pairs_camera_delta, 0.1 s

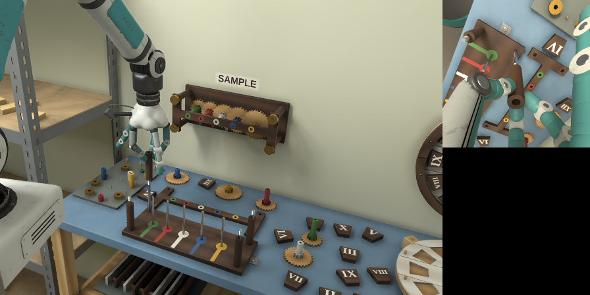R -196 19 1074, -6 90 43, 72 -26 65, 13, tips 0 -15 146, 98 -32 141, 8 11 146, -8 12 146, -90 -29 145. Base. Camera 688, 6 -90 -43

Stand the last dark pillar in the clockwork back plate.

position x=-1 y=+5 z=+2 grip=-13 thumb thumb_x=+0 thumb_y=+15 thumb_z=-9 index index_x=+2 index_y=-1 index_z=-2 middle middle_x=-9 middle_y=-10 middle_z=-8 ring ring_x=+8 ring_y=-13 ring_z=-9 little little_x=+1 little_y=+0 little_z=+0 | base forward=+0 left=+0 turn_left=+0.0
